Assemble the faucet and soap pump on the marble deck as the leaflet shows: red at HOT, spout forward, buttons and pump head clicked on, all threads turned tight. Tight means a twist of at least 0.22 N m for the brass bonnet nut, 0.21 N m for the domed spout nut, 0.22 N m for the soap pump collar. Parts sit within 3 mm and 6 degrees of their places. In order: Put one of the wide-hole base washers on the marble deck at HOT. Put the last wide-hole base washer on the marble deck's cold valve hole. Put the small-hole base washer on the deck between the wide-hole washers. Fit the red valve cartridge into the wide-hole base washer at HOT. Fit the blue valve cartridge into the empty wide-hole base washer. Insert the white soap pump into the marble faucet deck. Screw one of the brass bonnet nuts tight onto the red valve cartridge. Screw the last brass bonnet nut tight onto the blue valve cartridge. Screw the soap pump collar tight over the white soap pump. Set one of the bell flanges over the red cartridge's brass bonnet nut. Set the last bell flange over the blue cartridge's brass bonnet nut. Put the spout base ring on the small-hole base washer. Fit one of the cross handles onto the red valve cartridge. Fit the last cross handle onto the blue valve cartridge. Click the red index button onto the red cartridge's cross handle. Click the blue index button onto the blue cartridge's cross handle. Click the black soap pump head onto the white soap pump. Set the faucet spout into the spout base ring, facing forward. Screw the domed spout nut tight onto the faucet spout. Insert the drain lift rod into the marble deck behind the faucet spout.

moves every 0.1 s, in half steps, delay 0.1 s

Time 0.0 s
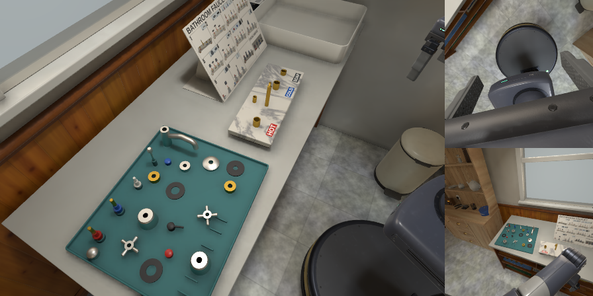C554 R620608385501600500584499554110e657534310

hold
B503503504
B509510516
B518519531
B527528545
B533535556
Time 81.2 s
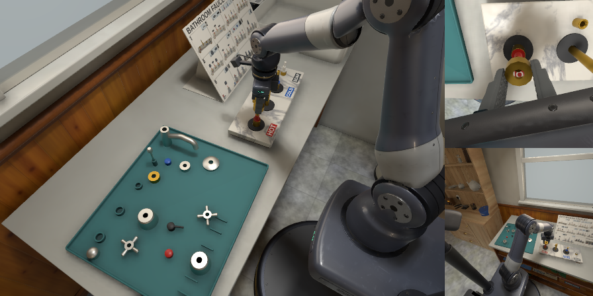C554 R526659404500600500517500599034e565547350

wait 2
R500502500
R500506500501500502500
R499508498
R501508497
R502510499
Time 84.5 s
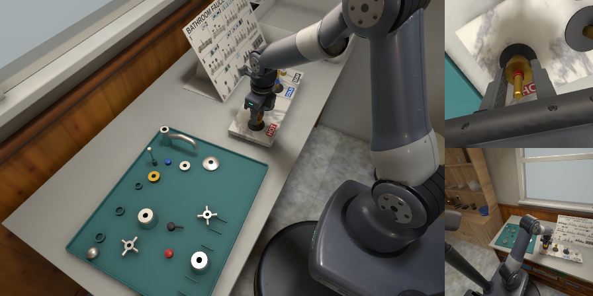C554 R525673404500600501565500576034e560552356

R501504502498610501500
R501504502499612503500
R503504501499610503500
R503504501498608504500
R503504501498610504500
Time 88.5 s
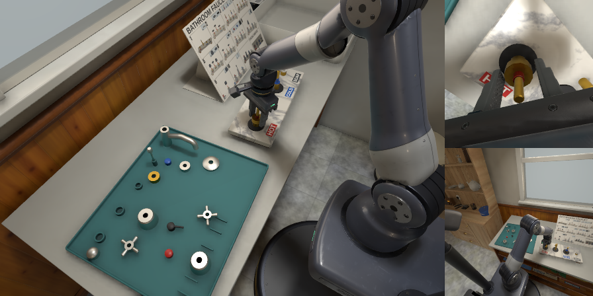C554 R526674404500600501435499576044e560552357

R500500500500384500500
R502500499500382500500
R502500499503392501460
R502498499503434501460
R500498500500476500460
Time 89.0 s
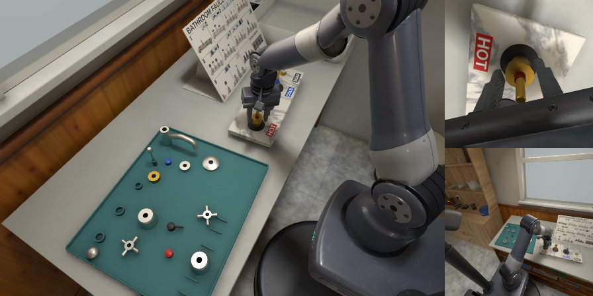C554 R526674404499600501402499479040e560552357

hold
hold
hold
R503498498500550500500
R503498498498600501500
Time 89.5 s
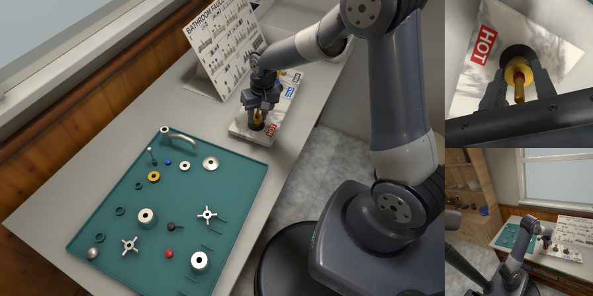C554 R525674404499600500404499472035e560552357

R503498498498616501500
R503498498498618501500
R503498498498618501500
R502498499498618501500
R502498499498620501500
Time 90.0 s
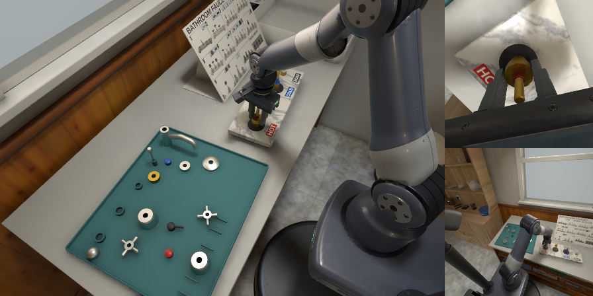C554 R525674404499600501431499572035e560552357

R502498499498618501500
R502498499498616501500
R502498499498616501500
R502498499497616502500
R502498499497618502500
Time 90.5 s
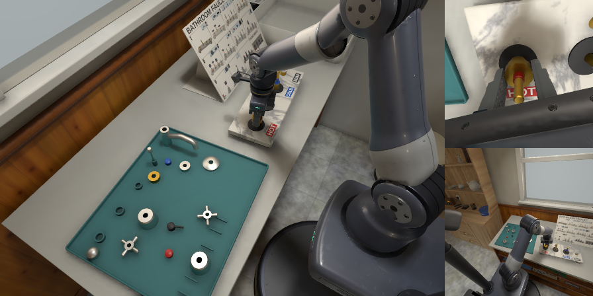C554 R525674404500600501534499594035e560552356

R502498499497620502500
R502498499498616501500
R502498499498618501500
R502498499499618503500
R503498501499616503500
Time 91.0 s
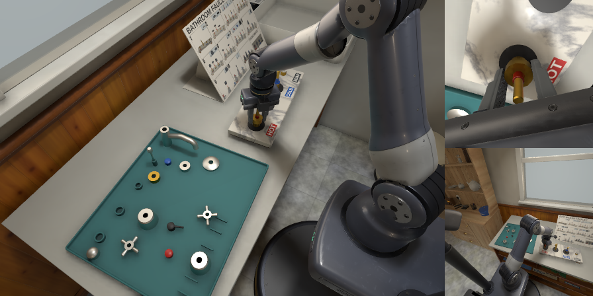C554 R525674404500600501599500511035e560552357

R503498501499618503500
R503498501499618503500
R503498501499616503500
R503498501499616503500
R503498501498618501500
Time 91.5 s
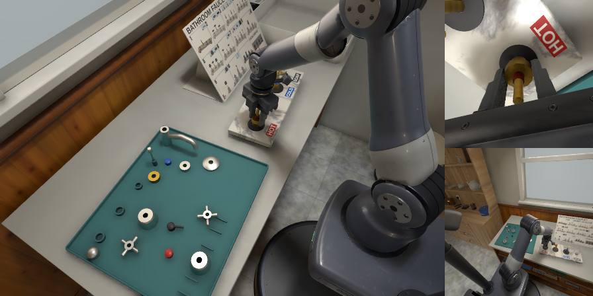C554 R525674404499600500554501416035e560552357

R503498501498618501500
R504498500498618501500
R504498500498618501500
R504498500497610499510
R503498498497566499509
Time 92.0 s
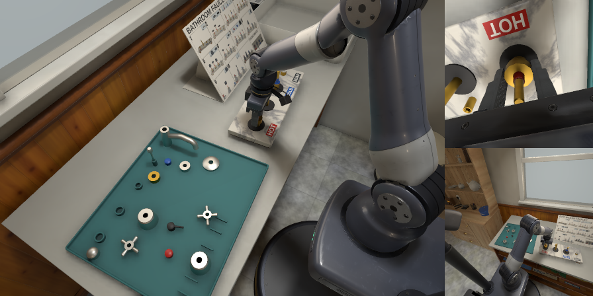C554 R525674404499600501449500414035e560552357

R502500499500522500500
R500500500500504500500
R502500499500492500500
R502498499500450500500
R502498499500406500500
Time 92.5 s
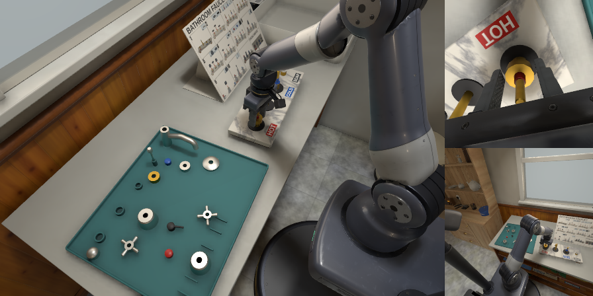C554 R526674404500600501439500421044e560552357

R500498500502386499500
R502500499503384501500
R502500499501384502500
R502498499502382499500
R500498500502382499500
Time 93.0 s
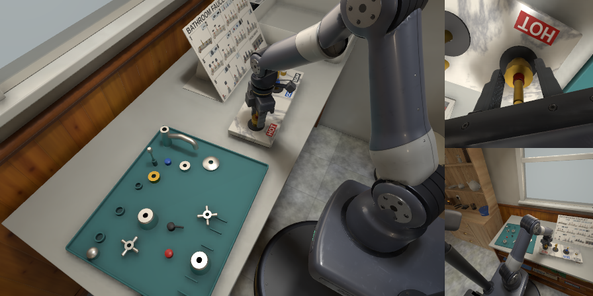C554 R526674404499600500539501408044e560552357

R500500500502384499500
R502500499502384499500
R502498499502384499500
R502498499500382500500
R502500499500382500500
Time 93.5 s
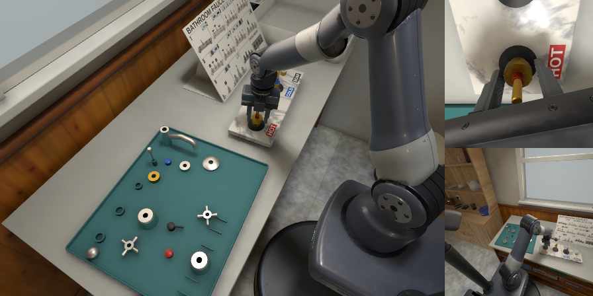C554 R526674404499600501600501494044e560552357

R500500500502384499500
R500498500502382499500
R502498499502382499500
R502500499502384499500
R502500499502384499500
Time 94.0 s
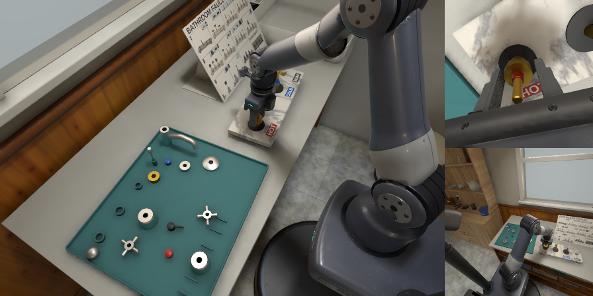C554 R526674404500600500550500587044e560552357

R500498500502382499500
R502498499500384500500
R502500499500382500500
R502500499503382501500
R500498500503382501500
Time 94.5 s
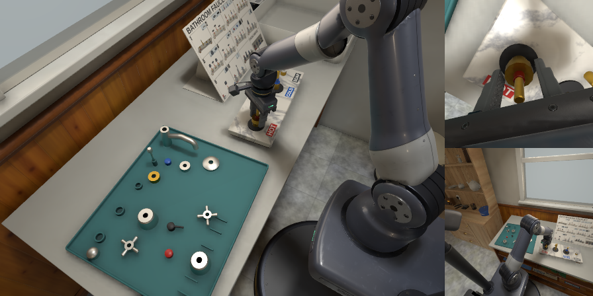C554 R526674404500600500444500583044e560552357

R500498500502384499500
R502500499502384499500
R502500499502382499500
R502498499502392499460
R500498500500434500460
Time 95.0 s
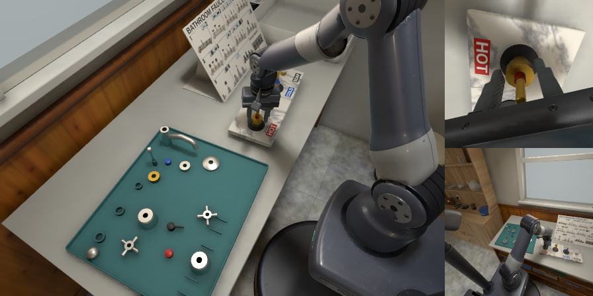C554 R526674404500600501401500488044e560552357

R500498500500476500460
R502500499500496500464
hold
hold
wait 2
R503500501500550500500
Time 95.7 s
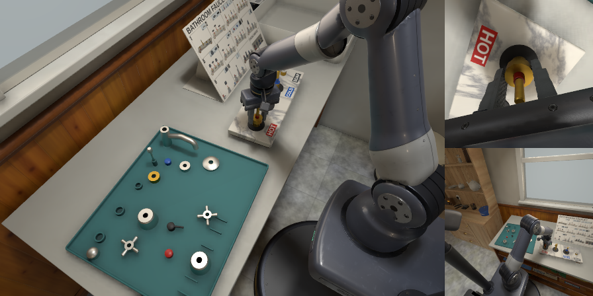C554 R525674404500600500405500469035e560552357

R503500501498598501500
R503500501498614501500
R502500499498616501500
R502500499498618501500
R502500499498618501500
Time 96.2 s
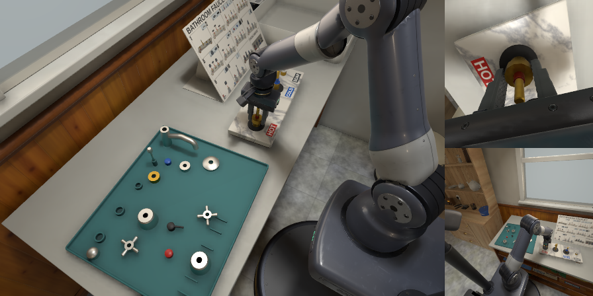C554 R525674404500600500417499556035e560552357

R503500501498616501500
R503500501498616501500
R503500501498618501500
R504500500498618501500
R503500498498618501500
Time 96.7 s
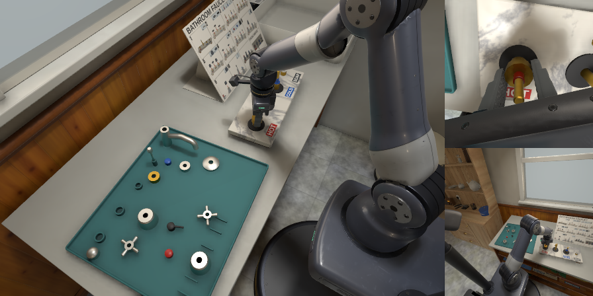C554 R525674404499600501513499599035e560552357

R503500498497616499500
R503500498496616500500
R502500499497616502500
R502500499498616501500
R502500499498618501500
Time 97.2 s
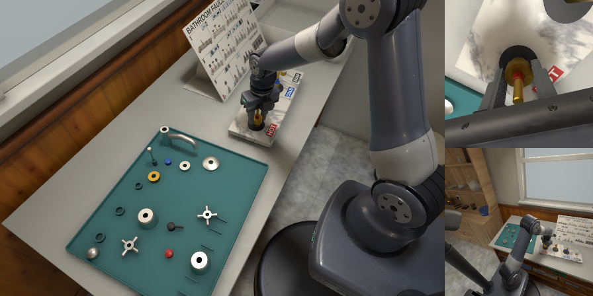C554 R525674404500600501594500533035e560552357

R502500499497618502500
R502500499498616504500
R503500501499616503500
R503500501499618503500
R503498501498616501500
